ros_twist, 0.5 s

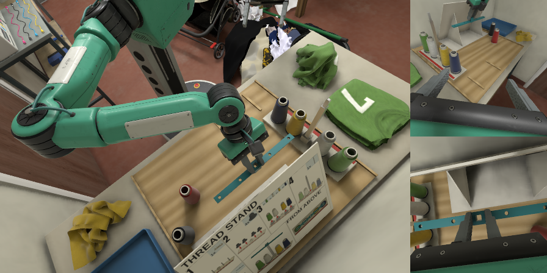R 650 -414 211, 43 -16 -89, -37 -93 -1, 23. L 471 40 253, 22 -88 -41, -98 -21 -7, 110. Camera 704 -587 769, -35 30 -89, 86 49 -17

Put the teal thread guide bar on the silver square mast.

right_twist: {linear: {x: 0.032, y: 0.060, z: 0.211}, angular: {x: -0.01, y: 0.01, z: 0.49}}
right_gripper: {position: 0.000}
left_twist: {linear: {x: 0.000, y: 0.000, z: 0.000}, angular: {x: 0.00, y: 0.00, z: 0.00}}
left_gripper: {position: 0.110}
